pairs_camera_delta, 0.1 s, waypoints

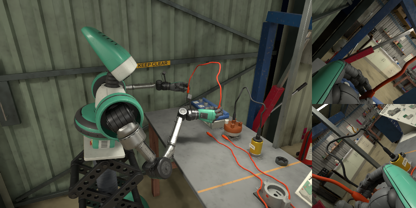R 357 29 1163, 75 -22 63, 66 27 -70, 10, tips 15 31 125, 24 57 126, 6 56 125, -10 43 56, -22 42 51. L 231 -114 1485, 66 37 -66, -75 28 -60, 9, tips 14 -30 124, 23 -55 125, 6 -54 124, -11 -43 56, -22 -42 51. Base. Camera 673, -3 -92 -39

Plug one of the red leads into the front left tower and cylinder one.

R: position x=+14 y=-4 z=+0 rotation rx=+0.1 ry=+0.0 rz=+0.1 grip=-10 thumb thumb_x=+2 thumb_y=+25 thumb_z=-9 index index_x=-3 index_y=-13 index_z=-5 middle middle_x=-1 middle_y=-11 middle_z=-6 ring ring_x=+0 ring_y=+0 ring_z=+0 little little_x=+1 little_y=-2 little_z=+1 | L: position x=+18 y=-10 z=+11 rotation rx=-0.1 ry=-0.1 rz=+0.1 grip=-9 thumb thumb_x=+3 thumb_y=-25 thumb_z=-9 index index_x=-2 index_y=+9 index_z=-4 middle middle_x=+0 middle_y=+12 middle_z=-6 ring ring_x=+1 ring_y=+1 ring_z=+0 little little_x=+1 little_y=+1 little_z=+0 | base forward=+0 left=+1 turn_left=+0.0
